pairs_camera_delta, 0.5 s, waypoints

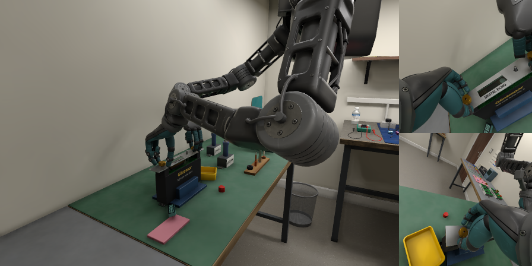R -22 53 929, 1 97 25, 41 22 -88, 33, tips 15 23 124, 24 71 125, 6 71 125, -10 40 66. L -121 93 778, 1 97 24, 85 12 -52, 33, tips 14 -22 125, 24 -71 125, 6 -71 125, -10 -41 66. Base. Camera 432, -1 -97 -24

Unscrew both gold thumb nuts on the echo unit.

R: position x=+0 y=-1 z=+0 rotation rx=+0.6 ry=+56.2 rz=+14.2 grip=-1 thumb thumb_x=+0 thumb_y=+0 thumb_z=+0 index index_x=+0 index_y=+0 index_z=+0 middle middle_x=+0 middle_y=+0 middle_z=+0 ring ring_x=+0 ring_y=+0 ring_z=-1 | L: position x=-1 y=+0 z=-1 rotation rx=+1.0 ry=+52.5 rz=+13.0 grip=+1 thumb thumb_x=+0 thumb_y=+0 thumb_z=+0 index index_x=+0 index_y=+0 index_z=+0 middle middle_x=+0 middle_y=+0 middle_z=-1 ring ring_x=+0 ring_y=+1 ring_z=-1
